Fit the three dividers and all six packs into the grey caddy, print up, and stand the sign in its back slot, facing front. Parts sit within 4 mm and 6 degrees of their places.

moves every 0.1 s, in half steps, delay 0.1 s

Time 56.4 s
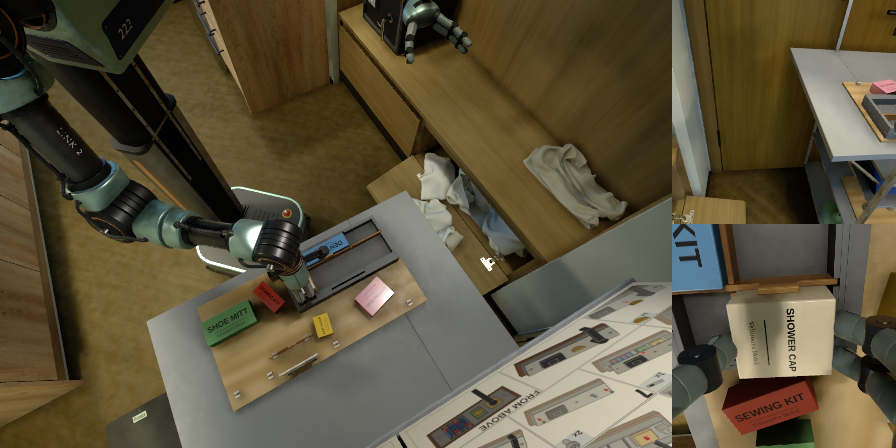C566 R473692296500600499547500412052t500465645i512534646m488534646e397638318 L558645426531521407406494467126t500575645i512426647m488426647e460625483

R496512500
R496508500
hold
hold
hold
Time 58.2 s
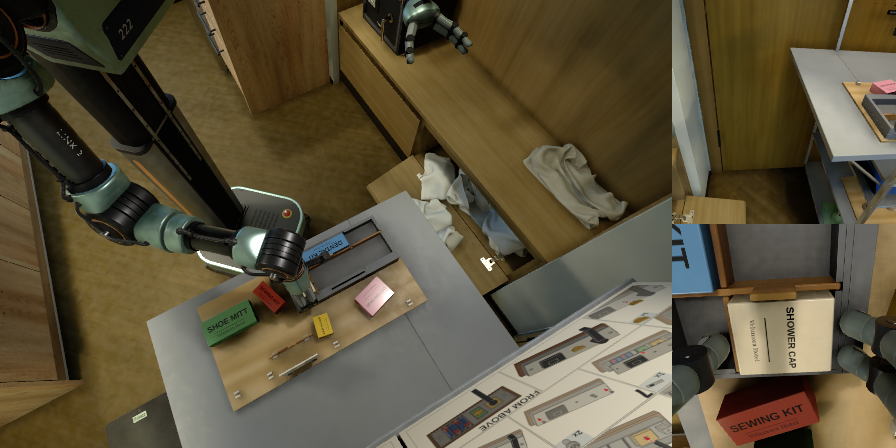C566 R473694296500600500547500412064t500459645i512540647m488540646e397638318 L558645426531521407406494467126t500575645i512426647m488426647e460625483

R495468488500500498500t500512500i500488500m500488500
R490458473498500496500t500512500i500488500m500488500
R483466447497500488500t500512500i500488500m500488500
R477482422495502482500t500512500i500488500m500488500
R472498408493502480500t500502500i500498500m500498500
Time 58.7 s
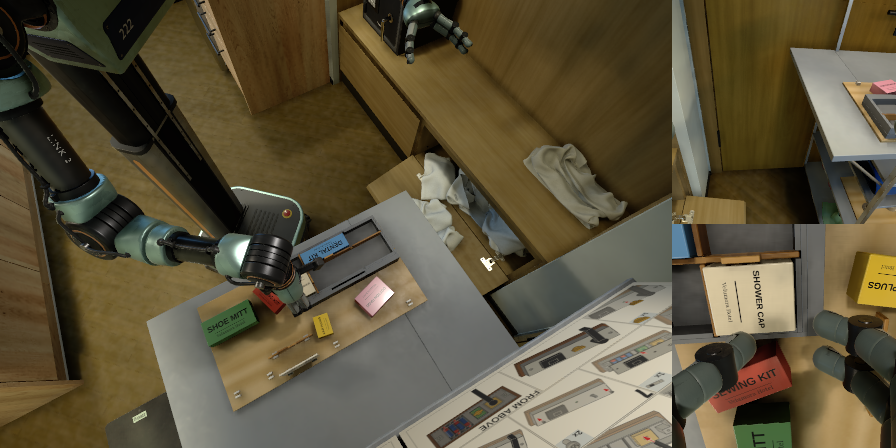C566 R471686285508600498546494411025t500479645i512521647m488521647e388634305 L558645426531520407406494467126t500575645i512426647m488426647e460625483

R472510406493502480500t500506498i500495498m500495498
R474520410495502480500t500501500i500499500m500499500
R477526418495502482500t500506499i500495499m500495499
R483520447495500488500t500509497i500493498m500493498
R490510473497500492500t500501501i500498501m500498501
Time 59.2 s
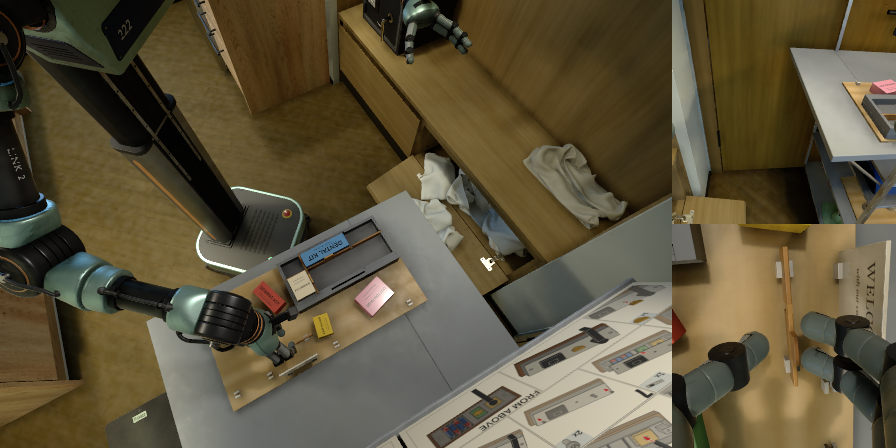C566 R465691263524597493543483411012t500486644i512515645m488515645e376623291 L558645426531521407406494467126t500575645i512426647m488426647e460625483

R495504490t500500501i500499500m500500501
Rt500504499i500496499m500497499
Rt500498501i500501501m500500501
Ri500502501m500501501
R498500502
